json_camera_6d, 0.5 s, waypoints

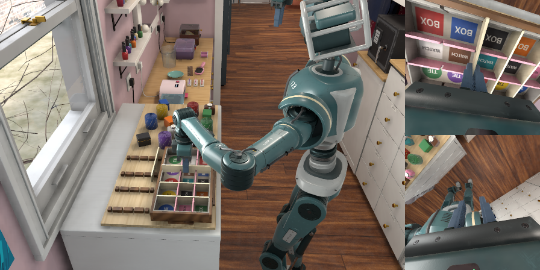R 314 -467 1427, -1 83 56, 47 -49 73, 30. L -58 118 1218, 0 83 56, -4 56 -83, 3. Base. Camera 843, 0 -83 -56
{"right": {"position": [0.314, -0.467, 1.427], "rotation": [-0.881, -0.271, 0.388, 0.474, -0.493, 0.730], "gripper": 0.030}, "left": {"position": [-0.058, 0.118, 1.218], "rotation": [0.999, 0.025, -0.035, -0.043, 0.558, -0.829], "gripper": 0.003}, "base": [0.000, 0.000, 0.000]}

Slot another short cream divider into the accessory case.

{"right": {"position": [0.314, -0.467, 1.427], "rotation": [-0.881, -0.271, 0.388, 0.474, -0.492, 0.730], "gripper": 0.030}, "left": {"position": [-0.058, 0.135, 1.230], "rotation": [0.999, 0.024, -0.036, -0.043, 0.558, -0.829], "gripper": 0.000}, "base": [0.000, 0.000, 0.000]}
